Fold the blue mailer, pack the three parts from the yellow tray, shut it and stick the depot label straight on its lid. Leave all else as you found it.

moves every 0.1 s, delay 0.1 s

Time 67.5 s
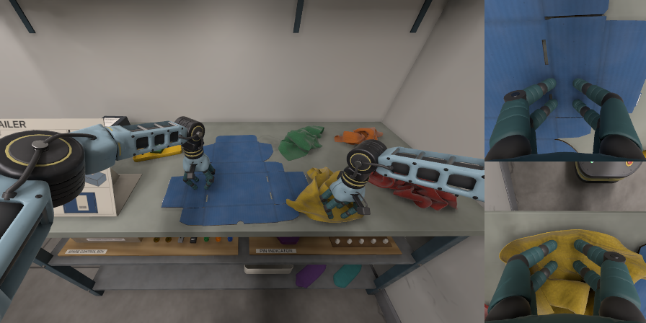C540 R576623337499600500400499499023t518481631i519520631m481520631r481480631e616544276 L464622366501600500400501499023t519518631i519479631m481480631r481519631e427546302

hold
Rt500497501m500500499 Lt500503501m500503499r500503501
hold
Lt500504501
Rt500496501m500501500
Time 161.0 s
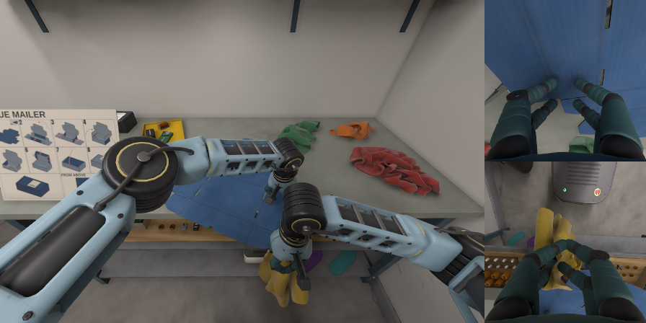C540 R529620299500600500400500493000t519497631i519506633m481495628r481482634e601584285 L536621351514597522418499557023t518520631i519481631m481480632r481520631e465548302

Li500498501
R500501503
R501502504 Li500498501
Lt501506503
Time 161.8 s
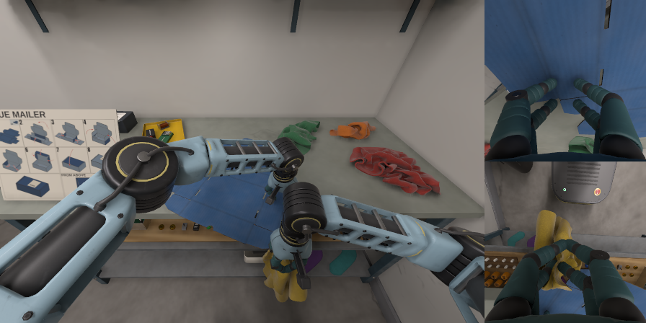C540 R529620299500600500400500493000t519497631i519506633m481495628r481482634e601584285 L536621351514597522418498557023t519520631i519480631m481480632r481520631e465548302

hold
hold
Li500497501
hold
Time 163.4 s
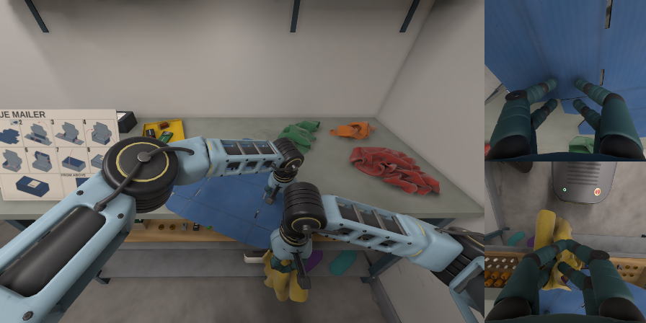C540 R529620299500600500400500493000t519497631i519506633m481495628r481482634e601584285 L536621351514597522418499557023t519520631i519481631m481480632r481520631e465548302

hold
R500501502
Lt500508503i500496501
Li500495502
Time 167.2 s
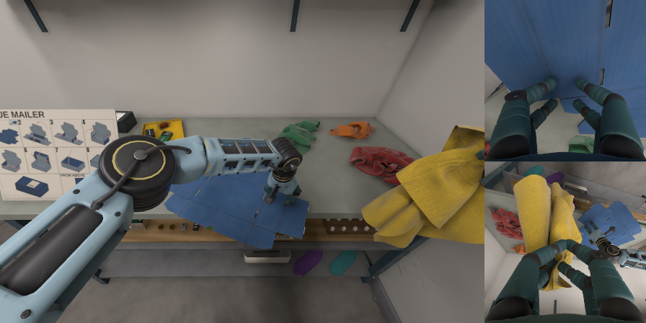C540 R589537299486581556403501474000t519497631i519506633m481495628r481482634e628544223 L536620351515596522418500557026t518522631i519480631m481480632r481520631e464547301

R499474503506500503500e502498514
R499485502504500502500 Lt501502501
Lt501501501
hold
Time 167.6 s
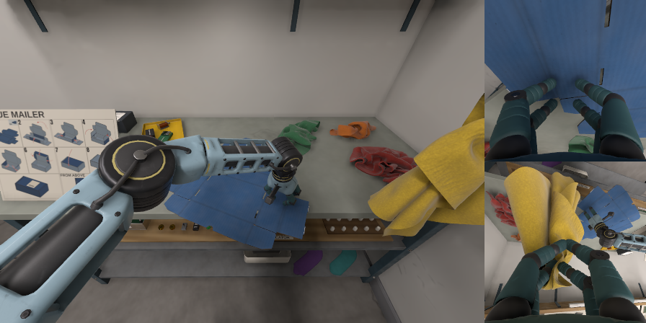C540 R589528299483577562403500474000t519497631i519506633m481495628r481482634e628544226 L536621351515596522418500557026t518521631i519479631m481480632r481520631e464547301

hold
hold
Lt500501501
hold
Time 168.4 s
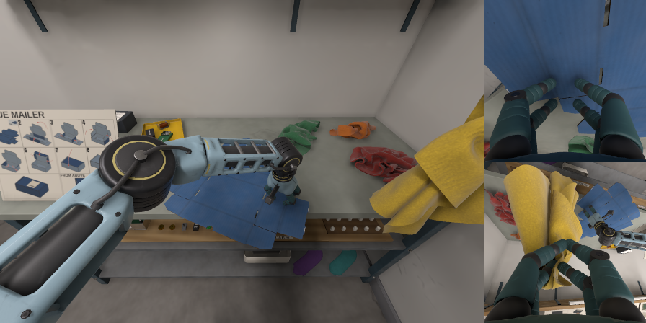C540 R589528299483576562403500474000t519497631i519506633m481495628r481482634e628544226 L536621351515596522418499557026t519521631i519479631m481480632r481520631e464547301

hold
Li500498501
hold
hold
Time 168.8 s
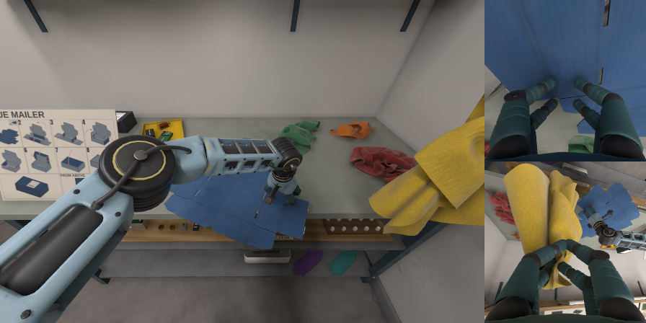C540 R589528299483576562403500474000t519497631i519506633m481495628r481482634e628544226 L535621351515596522418499557026t519520631i519479631m481480632r481520631e464547301

hold
Li500499501
hold
hold
Li500499501
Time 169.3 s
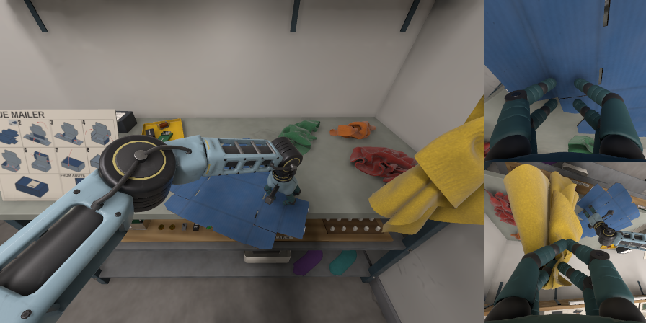C540 R589528299483576562403500474000t519497631i519506633m481495628r481482634e628544226 L535621351515596523418499557025t519520631i519479631m481480632r481520631e464547301

hold
hold
hold
Li500499500
hold
hold
Lt501500500
hold
Li500500499
Lt500499500i500501500
R499499500 Li500501500
Li500501500
Lt500499501
hold
hold
hold
hold
Li500502500
hold
hold
hold
Li500502500
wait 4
Li500503499
hold
hold
Lt500498500
R499500503
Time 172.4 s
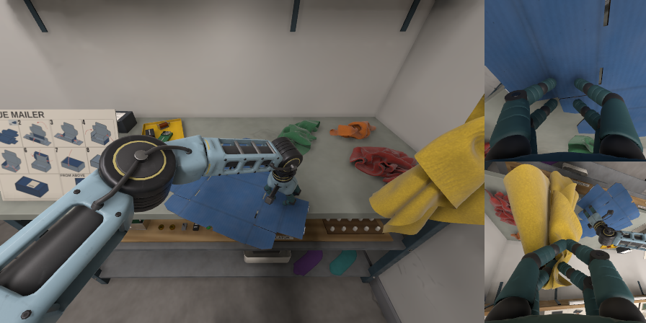C540 R589528299483576562403500474000t519497631i519506633m481495628r481482634e628544226 L535621351514596523418499557025t519520631i519479631m481480632r481520631e464547301

R499499519500501500500e499491506
R499498537501502500500e497480507
R499499553e492464504
R499499563502502500500 Li500504499
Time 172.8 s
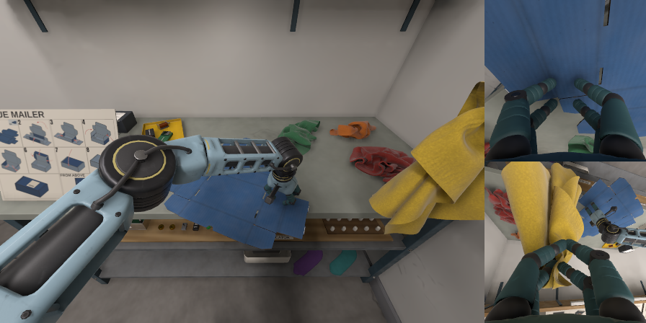C540 R589527308484576562403500476000t519497631i519506633m481495628r481482634e627538228 L535621351514596523418499557025t519520631i519479631m481480632r481520631e464547301

R499500568502502500500
R499501570503502500500
R498503571504502500500
R498505571504502500500
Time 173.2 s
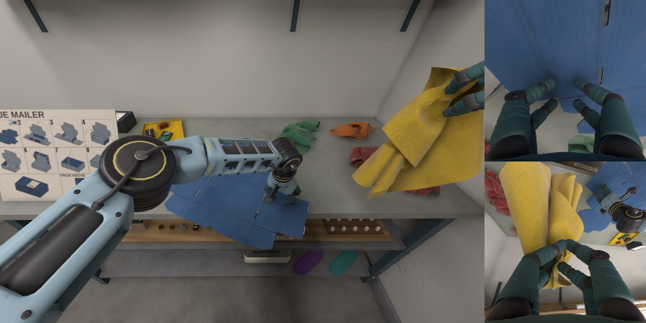C540 R589528331486576563402500478000t519497631i519506633m481495628r481482634e621520232 L536621351515596523418499557025t519520631i519479631m481480632r481520631e464547301

R498507570504503500500
R498509570504503500500
R498511569504503501500e479485548 Li500505499
R498514568504503501500e480493551
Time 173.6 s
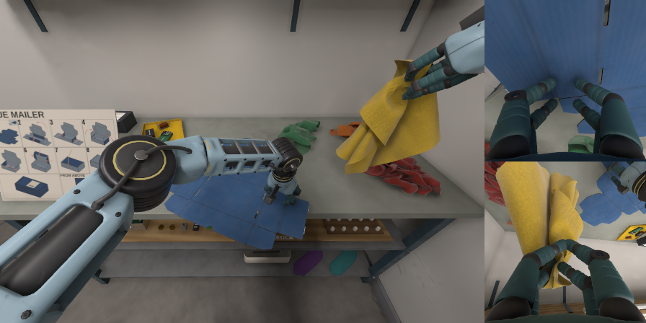C540 R588531354487574566402500481000t519497631i519506633m481495628r481482634e613510246 L536621351515596523418499557025t519520631i519479631m481480632r481520631e464547301

R498519566504504501500e481498551 Lt499498500
R497525565505504500500
R497528556505504500500
R497529543505504500500 Lt500498501i500505499
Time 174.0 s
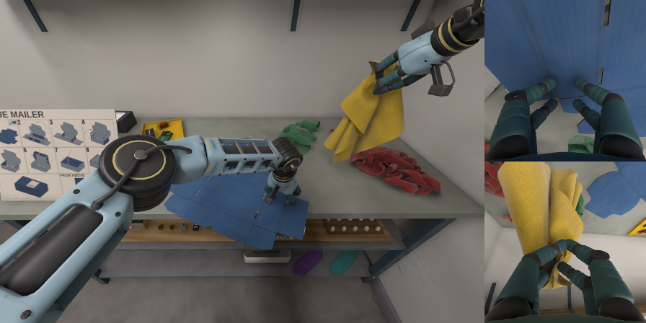C540 R588538375489572568401500485000t519497631i519506633m481495628r481482634e607510263 L536621351515596522418499557024t518520631i519480631m481480632r481520631e464547301

R499526528
R499522515503503500500
R500527505500502500500
R499539497497501500500 Li500506499
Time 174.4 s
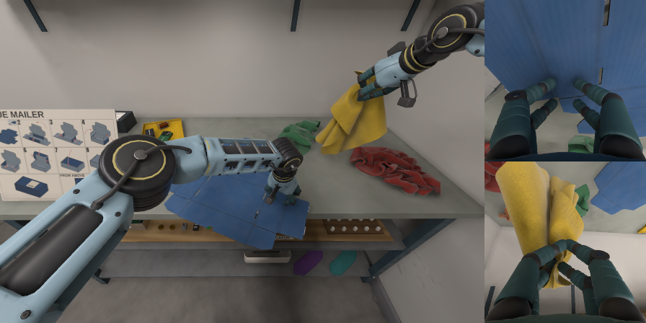C540 R587547382492570571401500488000t519497631i519506633m481495628r481482634e604511268 L536621351514596523418499557024t518520631i519479631m481480632r481520631e464547301

R500550487493500499500
R500555478490500499500
R500556469488500499500e511506492
R500557461487500498500e512506490 Li500506498
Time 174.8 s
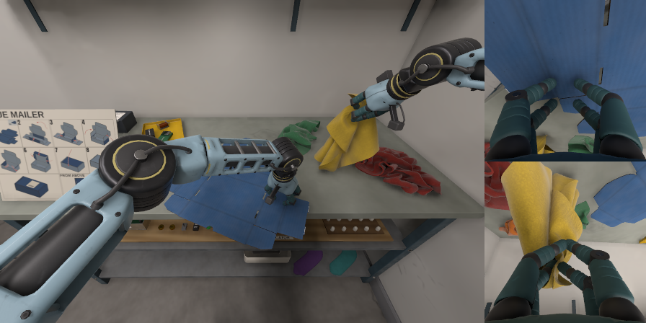C540 R588564376493577564401500488000t519497631i519506633m481495628r481482634e607513267 L536621351515596523418499557024t518520631i519480632m481480632r481520631e464547301

R500557458485500498500
R500556457483500498500 Lt501499500
R499544466485500499500
R499527479
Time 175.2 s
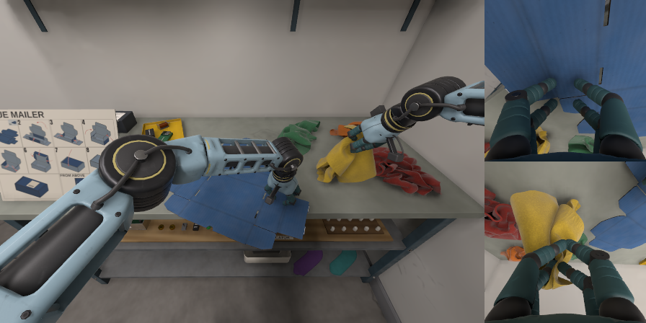C540 R588583363494586550401500488000t519497631i519506633m481495628r481482634e610515264 L536621351514596523418499557024t518520631i519480631m481480632r481520631e464547301

Li500506498
hold
hold
hold
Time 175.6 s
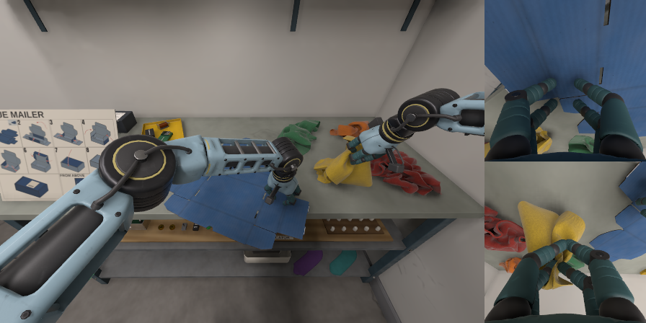C540 R588585360494588547401500488000t519497631i519506633m481495628r481482634e610515264 L536621351515596523418499557024t519520631i519480631m481480632r481520631e464547301

hold
hold
hold
hold
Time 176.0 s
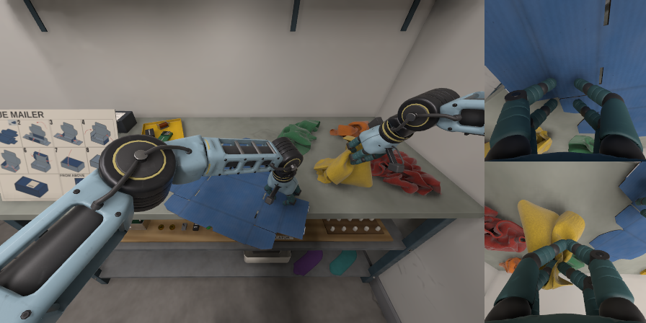C540 R588585360494588547401500488000t519497631i519506633m481495628r481482634e610515264 L536621351515596523418499557024t519520631i519480631m481480632r481520631e464547301

hold
hold
Li500507498
hold
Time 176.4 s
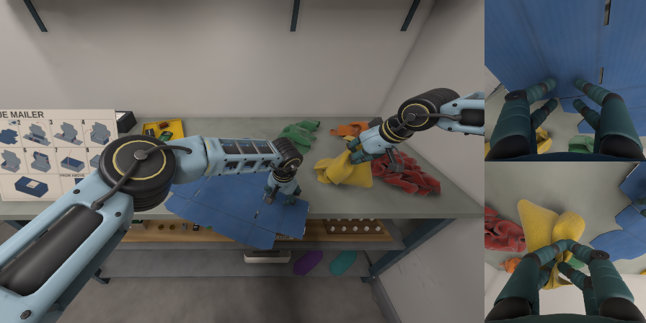C540 R588585360494588547401500488000t519497631i519506633m481495628r481482634e610515264 L536621351515596523418499557024t519520631i519480631m481480632r481520631e464547301

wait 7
Lt501498500
hold
hold
hold
hold
hold
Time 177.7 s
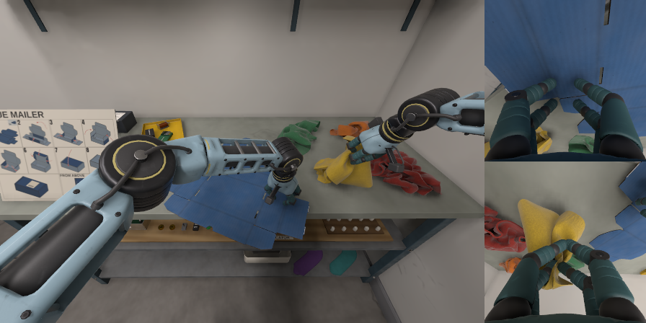C540 R588585360494588547401500488000t519497631i519506633m481495628r481482634e610515264 L536621351515596523418499557024t519520631i519480631m481480632r481520631e464547301

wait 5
R498517492495500499500 Li500508498
R497533485490500498500
R496546481485500498500 Lt500498500
R496549482483500498500
R496547485483500498500e497519523
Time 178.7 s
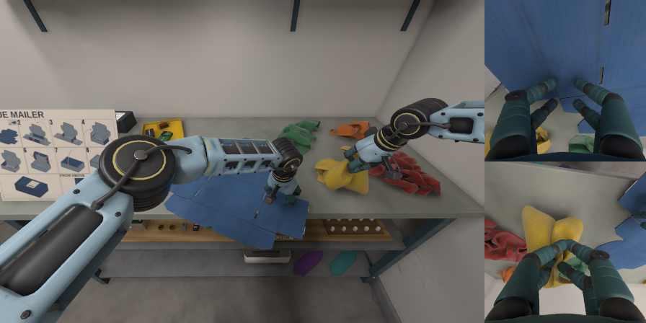C540 R587596356496593537401500488000t519497631i519506633m481495628r481482634e608516269 L536621351515596523418499557024t519520631i519480631m481480632r481520631e464547301

R497542487484500498500e499522523
R498534490487500498500
R499525493490500499500
R499515496493500499500
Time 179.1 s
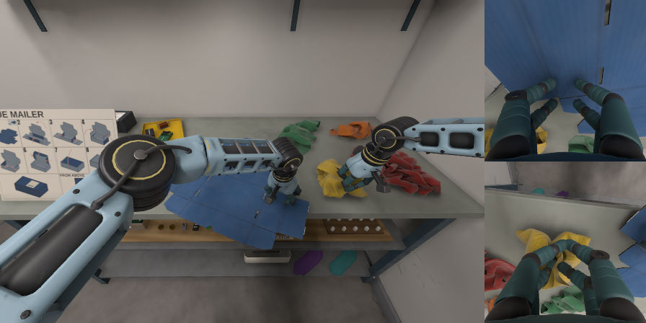C540 R586610351498598520401500488000t519497631i519506633m481495628r481482634e607522275 L536621351515596523418499557024t519520631i519480631m481480632r481520631e464547301

R499507498
hold
R500500500500500500500
hold
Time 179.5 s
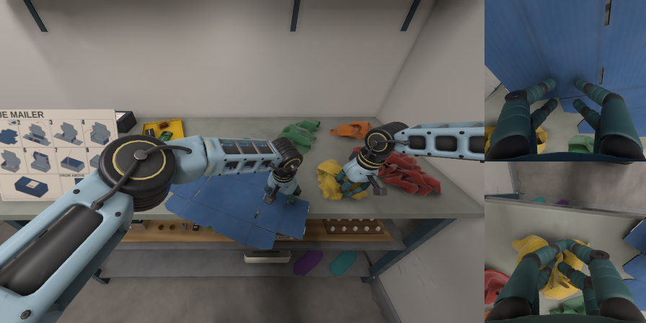C540 R586612350498599515401500488000t519497631i519506633m481495628r481482634e607523277 L536621351515596523418499557024t519520631i519480631m481480632r481520631e464547301

hold
R499500500
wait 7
Lt501497501
hold
hold
hold
hold
Lt500498500
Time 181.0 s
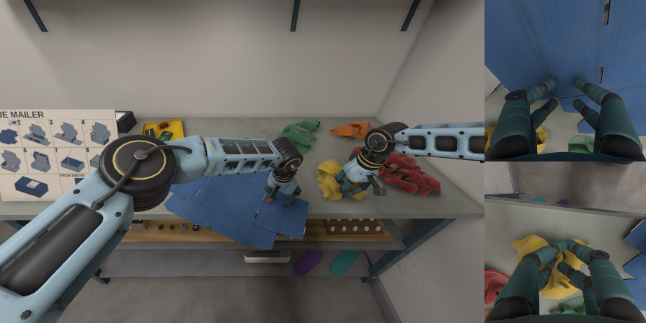C540 R586613351498599516401500488000t519497631i519506633m481495628r481482634e607523277 L536621351515596523418499557024t519520631i519480631m481480632r481520631e464547301

hold
hold
hold
Li500509497
hold
hold
hold
hold
hold
Lt500498499
hold
hold
hold
hold
hold
Lt500497500
hold
Lt500497501
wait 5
Lt501497500
hold
hold
hold
hold
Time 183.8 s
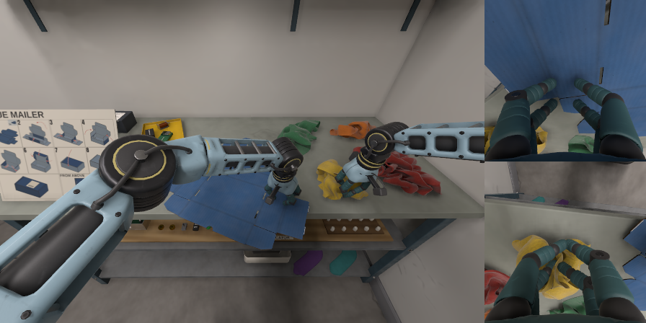C540 R586613351498599516401500488000t519497631i519506633m481495628r481482634e607523277 L536621351515596523418499557024t519520631i519480631m481480632r481520631e464547301

Lt500497500
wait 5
Rt500522486i500464473m500476481r500542475 L500506500500499498500
Rt500507494i500482487m500494494r500527486 L501507501501498498500
Rt500487499i500508496m500519502r500504495 L502507503502495497500
R500499500t500482500i500519498m500529503r500493497 L504507505503493497500
R500495500t500481501m500531503r500490498 L505506507504491496500
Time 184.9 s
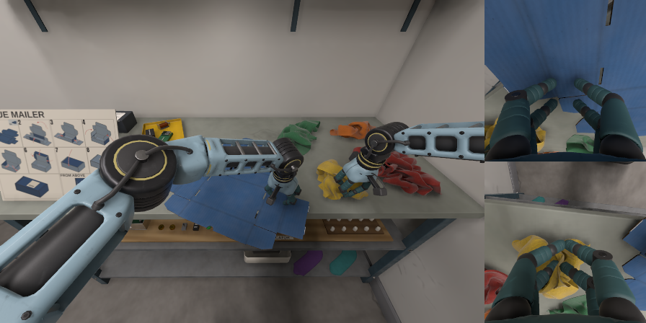C540 R586612351498599516401500488007t519487630i519510630m481508629r481485630e607523277 L536621352514596525415499553024t519520631i519480631m481480632r481520631e465547301

R500487500i500515501m500520502 L507506508505489496500i500508498
R500474500m500507501r500495501 L507506509505488495500
R499464500500500501500 L507506509505488495500
R498463502498500507500 L506506509506488495500e506508499
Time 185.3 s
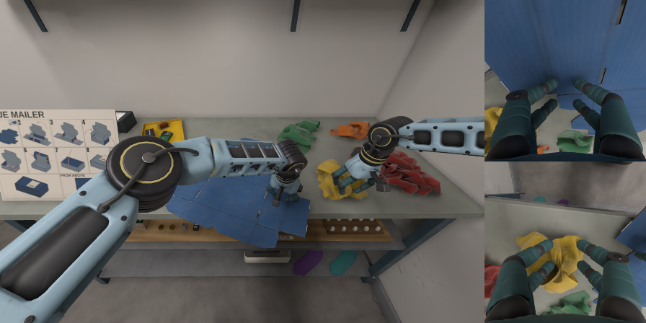C540 R586605351498599516401500488034t519475631i519525631m481526631r481474631e607521275 L538620354513594531409499542020t519519631i519483630m481480632r481520631e468547300

R497469505495501513500m500499500r500501500 L507506509506488496500t500499501i500505499e507511498
R494475509493502519500 L507506509506487496500i500504499e508512498
R490479513493502521500 L508506510506488496500i500503499e509512497
R485481517493502522500 L507506509506489496500i500502499e509510497
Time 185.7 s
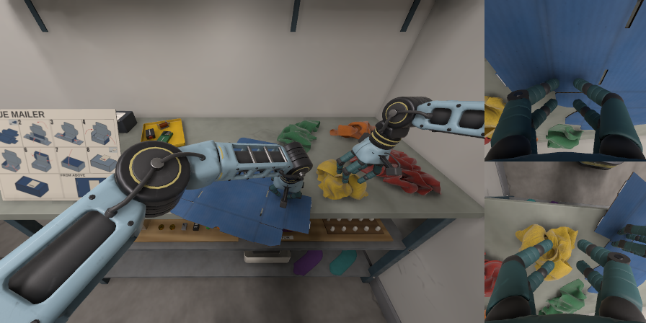C540 R584596353481598510402482491035t519475631i519525631m481526631r481475631e609523275 L540620357510592539404499529019t519519631i519484630m481480632r481520631e470549299

R480483521493501522500 L506506507505491497500t500499501i500501500e509511497
R475486526493501522500 L504507506504493497500t500500501i500497501e506510498
R471488529493501521500 L503507505503495498500i500495501e502511498
R472491528495502518500
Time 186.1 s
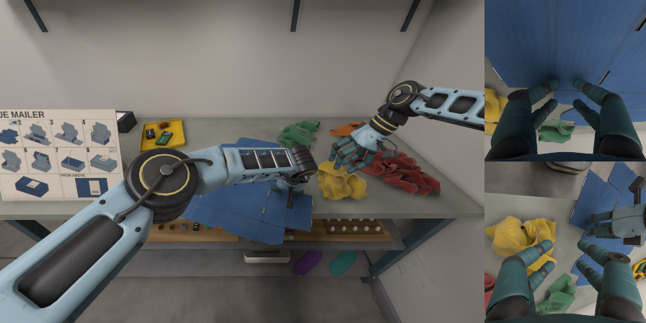C540 R577590360457590502410458494035t519475631i519525631m481525631r481475631e604530284 L541620359507590543402498520019t519519631i519484630m481480632r481520631e473551298

R476494524496501514500 Lt500501501i500496501
R482497518497501510500 Li500495501
R487498513498501507500e482509515
Lt500502501i500494502
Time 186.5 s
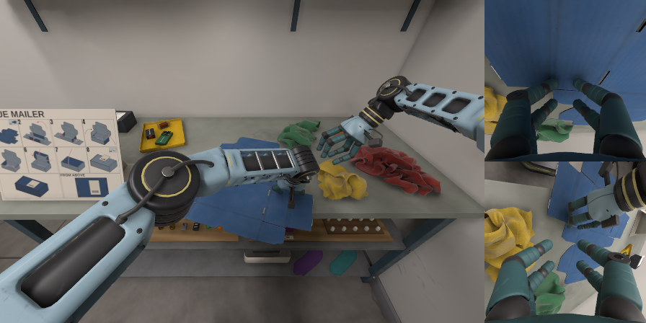C540 R570588367446584499416446498035t519475631i519525631m481525631r481475631e597535292 L541620359507590544402498519019t519519631i519483630m481480632r481520631e473552298

R496500504 Li500493502
Li500492502
Lt499502501
Lt499503501i500491502
Li500490503
Li500489503
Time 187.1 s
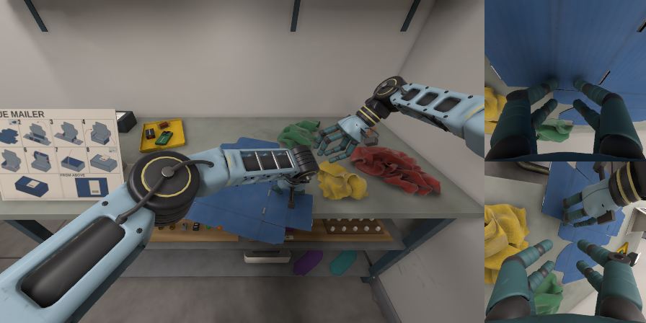C540 R569588368444583499417444498035t519475631i519525631m481525631r481475631e595535293 L541620359507590544402499519019t518519631i519484630m481480632r481520631e473552298

R500500500 Lt500503502i500488504
R501501500 Lt501503502i500487504
hold
Lt501504502i500486504
Li500485503
L501507501
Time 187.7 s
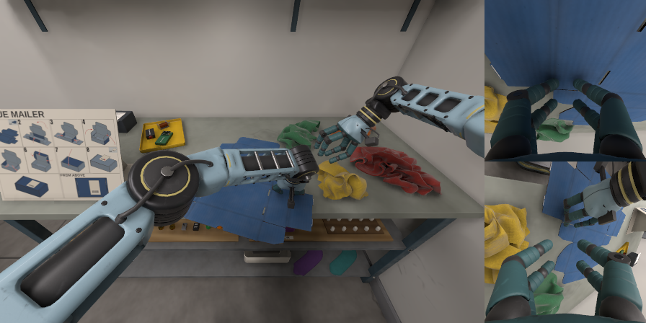C540 R569588368444583499417444498035t519475631i519525631m481525631r481475631e595535293 L541620359507590544402499519020t518519631i519483630m481480632r481520631e473552298

Lt501505501i500484503
hold
Li500484503
hold
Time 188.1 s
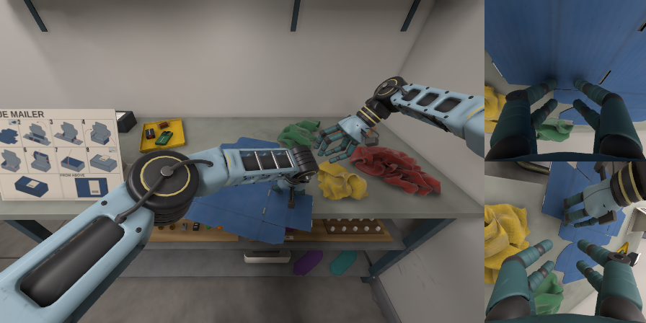C540 R569588368444583499417444498035t519475631i519525631m481525631r481475631e595535292 L541620359508590544402499519021t519519631i519482630m481480632r481520631e473552298

L500503501501500499500
L500496501t500505502i500483504
L490485505
L471474513502502499500t500504501i500489502
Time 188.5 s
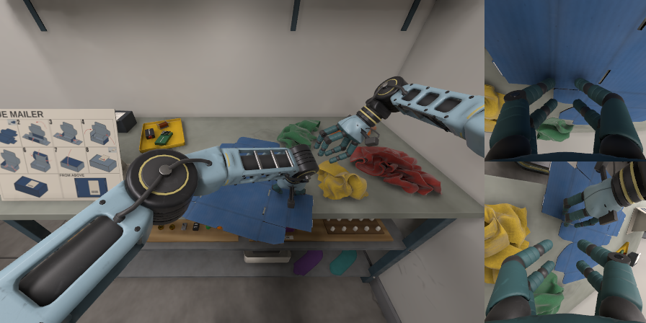C541 R569588367444583499417444498035t519475631i519525631m481525631r481475631e595535291 L541619359508590544402500519037t519523632i519471633m481480632r481520631e471551298

R498498497 L450468520502503499500t500498499i500503499
L436471526502503499500t500496499i500511498
L430479529501503499500t500496499i500511498
L428485531501502500500i500508498
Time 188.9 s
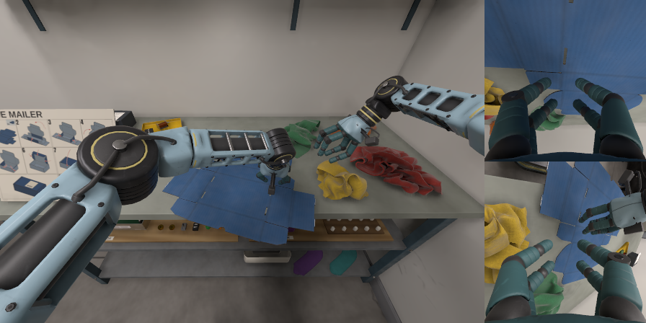C541 R569588367444583499417444498035t519475631i519525631m481525631r481475631e596534291 L523609367511588546402500522029t519521632i519475632m481480632r481520631e454543302

L427489531501502500500
L427491531501502500500
L426494530501502500500
L426496530501502500500
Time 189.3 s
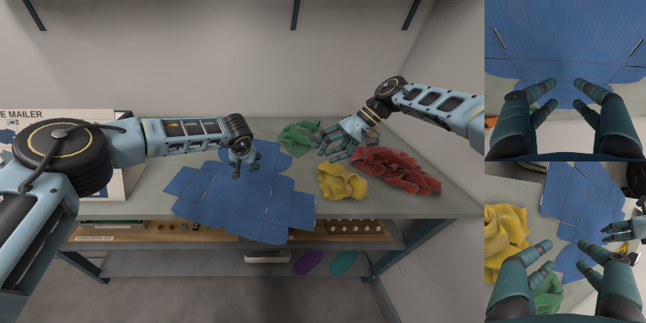C541 R569588367444583499417444498035t519475631i519525631m481525631r481475631e596534291 L499606377512588546403501525025t519520631i519479631m481480632r481520631e436542302

L426499531
L426500531501502500500
L426504531
L427507531501502500500
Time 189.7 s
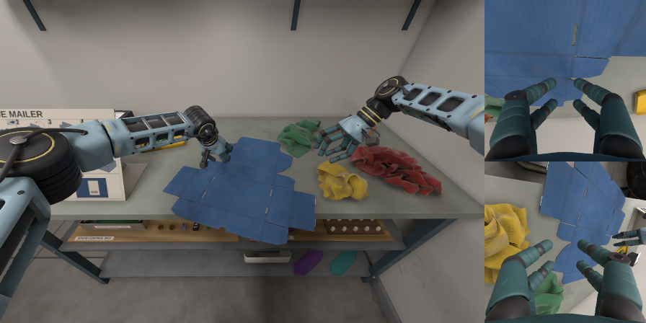C541 R569588367444583499417444498035t519475631i519525631m481525631r481475631e596534291 L475606388514588546404501527025t519520631i519479631m481480632r481520631e424545300

L434511528501502500500
L445514523502502500500
L460517515502502500500
L475518509
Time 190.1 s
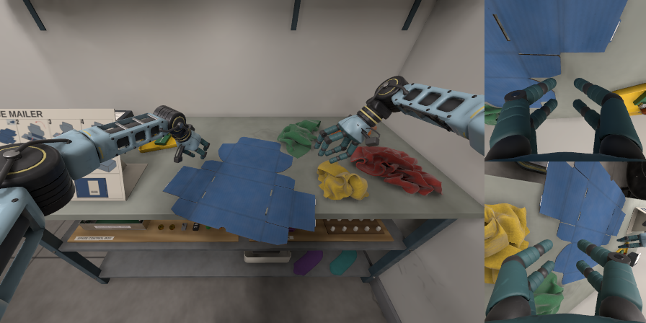C541 R569588367444583499417444498035t519475631i519525631m481525631r481475631e596534291 L456611396515587547405501530025t519520631i519479631m481480632r481520631e420551299

L486514504
L494508501501501501500
hold
hold
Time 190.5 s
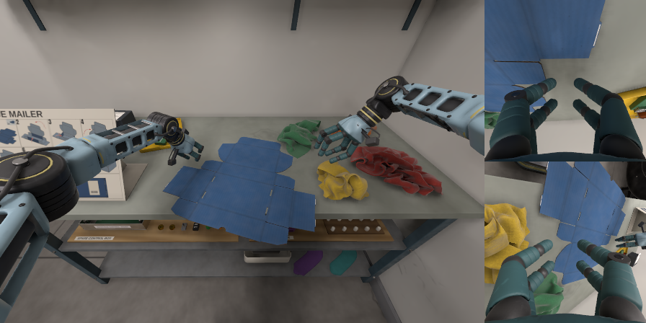C541 R569588367444583499417444498035t519475631i519525631m481525631r481475631e596534291 L452615398515587547405500531025t519520631i519479631m481480632r481520631e420554299

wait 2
R500498498
R502496498501501500500
R504492497502502500500
R507488496503503501500e504490494
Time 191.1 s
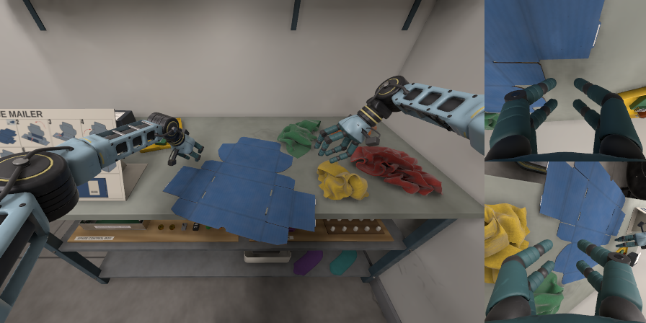C541 R569588367444583499417444498035t519475631i519525631m481525631r481475631e597534290 L452615398515587548405500531025t519520631i519479631m481480632r481520631e420554299

R510484495504504501500e506486490
R513481494505506502500e509482486
R516478491506508503500e514480481
R519477488506509504500e516478475
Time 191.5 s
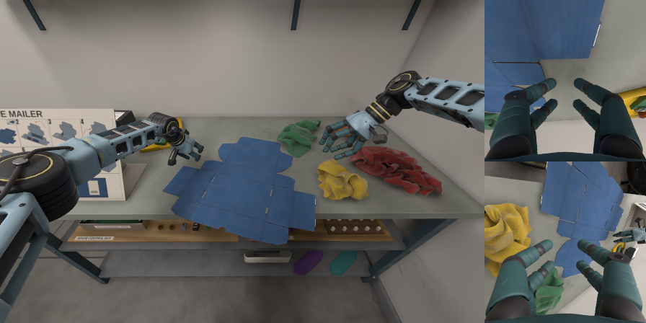C541 R573582366443582506418443500035t519475631i519525631m481525631r481475631e600527285 L452615398515587548405500531025t519520631i519479631m481480632r481520631e420554299

R521477484506511505500e518478469
R522478480506514508500e520478464
R524479476505516511500e523481458
R527481472504518513500e525486453
